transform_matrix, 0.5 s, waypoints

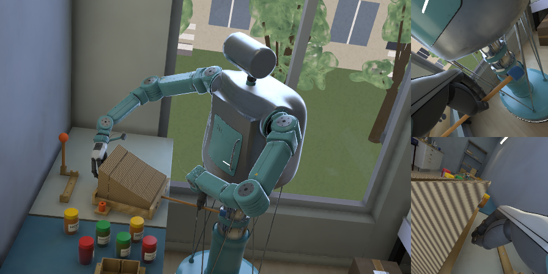R 541 -258 833, 0 33 -94, 72 66 23, 0, tips 15 41 124, 22 51 126, 4 50 125. L 240 55 822, 1 -1 -100, 70 72 0, 5, tips 16 -35 124, 22 -55 125, 5 -56 125. Base. Camera 1153 1294 1941, -51 -72 -46, -85 51 14
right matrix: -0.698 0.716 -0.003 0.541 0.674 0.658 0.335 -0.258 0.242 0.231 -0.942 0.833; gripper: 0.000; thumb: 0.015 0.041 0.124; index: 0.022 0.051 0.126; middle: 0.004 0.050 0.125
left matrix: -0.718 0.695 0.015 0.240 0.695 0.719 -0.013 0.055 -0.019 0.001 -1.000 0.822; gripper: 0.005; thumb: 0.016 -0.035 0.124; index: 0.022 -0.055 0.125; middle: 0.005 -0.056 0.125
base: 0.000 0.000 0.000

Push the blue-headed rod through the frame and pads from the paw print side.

right matrix: -0.698 0.716 -0.003 0.538 0.674 0.658 0.335 -0.256 0.242 0.232 -0.942 0.833; thumb: 0.015 0.044 0.123; index: 0.021 0.048 0.125; middle: 0.004 0.049 0.125
left matrix: -0.715 0.699 0.007 0.242 0.699 0.715 -0.002 0.052 -0.007 0.004 -1.000 0.825; gripper: 0.000; thumb: 0.017 -0.050 0.119; index: 0.021 -0.046 0.122; middle: 0.004 -0.050 0.123
